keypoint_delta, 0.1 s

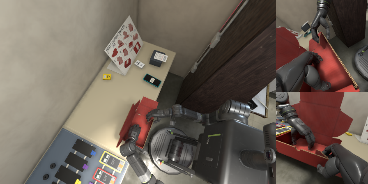R 125 978 168, -32 87 -38, -91 -16 39, 25, tips 15 31 122, 20 68 124, 4 73 124, -12 69 122, -28 71 109. L 14 996 76, 3 100 1, -34 2 -94, 76, tips 15 -1 125, 21 -93 125, 4 -92 125, -13 -93 122, -28 -94 107. Base. Camera 1873, 2 92 39, 100 -2 0

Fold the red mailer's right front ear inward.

R497498497498498501513503494t501506499i500495499m500497500r500499500l500498500 L499517501501497489503501499t498498500i500500500m497486501r500500500l500500500 B500500500
